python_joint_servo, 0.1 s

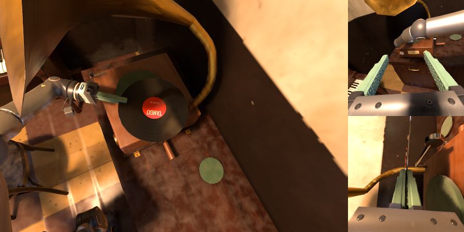R joints 90 -3 137 47 146 -90 33, 432 -540 282, -57 -82 -4, 3 3 -100, 2. L joints 59 32 -26 141 -104 72 12, 335 -6 481, 35 -89 -29, -93 -30 -18, 80. Torso joints 370. Camera 140 -521 819, 29 -27 -92, -44 -89 12
right.servo_j([1.574, -0.049, 2.397, 0.816, 2.548, -1.576, 0.571])
right.gripper.move(0.002)
left.servo_j([1.021, 0.552, -0.454, 2.459, -1.824, 1.263, 0.203])
left.gripper.move(0.080)
torso.move(0.370)

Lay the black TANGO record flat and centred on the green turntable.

right.servo_j([1.574, -0.169, 2.386, 0.916, 2.481, -1.387, 0.625])
right.gripper.move(0.000)
